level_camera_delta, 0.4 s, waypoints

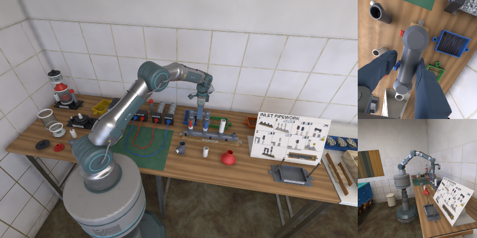R 146 815 956, -1 100 -1, 16 1 99, 47. Base. Camera 1031, 1 68 74, 100 -1 0

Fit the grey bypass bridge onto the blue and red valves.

R500495501500500500500 B500500500
